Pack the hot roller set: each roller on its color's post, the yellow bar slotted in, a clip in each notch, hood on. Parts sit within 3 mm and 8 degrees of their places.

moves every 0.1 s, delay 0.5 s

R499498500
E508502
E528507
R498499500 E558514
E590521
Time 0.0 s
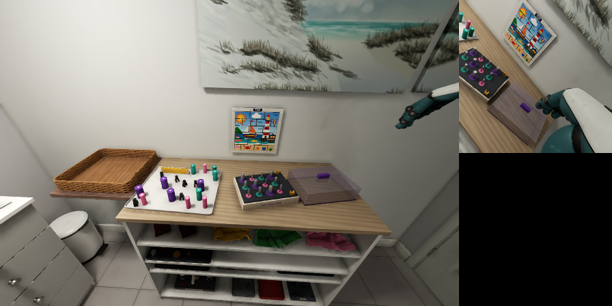C531 R615540338500600500473500596096t515488623i521606624m504606625r487607622l472604602e617541253 E484527

E620528
E643533
E657537
E661538
E656537
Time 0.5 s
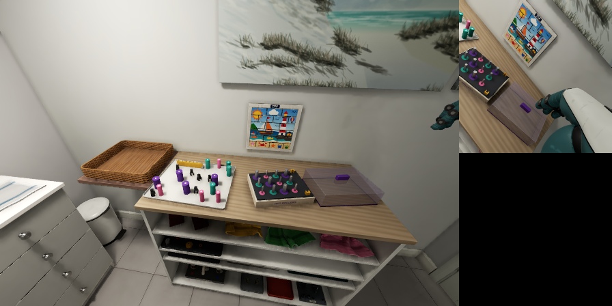C533 R633539315500600500491500600096t515488623i521606624m504606625r487607622l472604602e619540231 E495529

E640533
E617528
R499498501 E585520
E551512
hold
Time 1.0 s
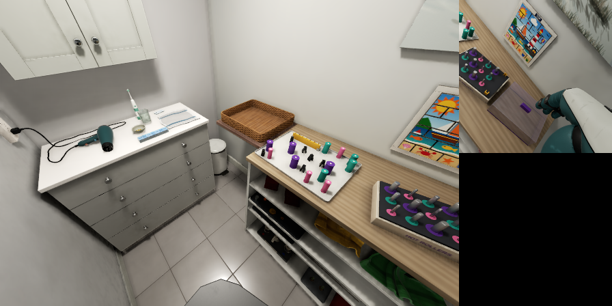C543 R654536193500600500564500577096t515488623i521606624m504606625r487607622l472604602e585536143 E540540

hold
hold
hold
hold
hold
